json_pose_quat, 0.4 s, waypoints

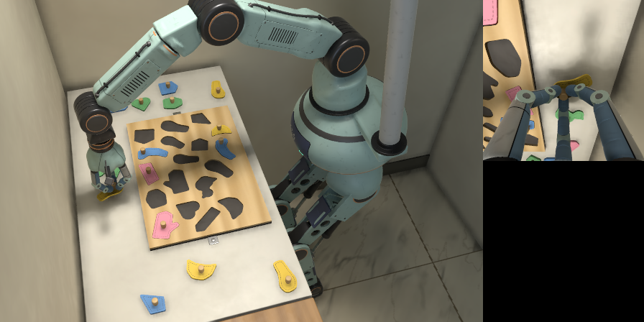R 600 89 46, -1 0 -100, 87 -49 -1, 9, tips 0 -12 146, 11 6 146, -11 7 146. Base. Camera 516 1021 1103, -18 -65 -74, -96 27 0
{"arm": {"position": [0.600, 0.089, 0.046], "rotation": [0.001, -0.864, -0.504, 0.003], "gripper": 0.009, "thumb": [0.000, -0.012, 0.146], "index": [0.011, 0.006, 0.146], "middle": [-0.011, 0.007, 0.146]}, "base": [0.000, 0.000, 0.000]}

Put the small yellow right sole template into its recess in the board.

{"arm": {"position": [0.558, 0.072, 0.074], "rotation": [0.003, -0.695, -0.719, -0.001], "gripper": 0.000, "thumb": [0.000, -0.005, 0.143], "index": [0.003, 0.001, 0.141], "middle": [-0.002, 0.001, 0.141]}, "base": [-0.001, 0.000, 0.000]}
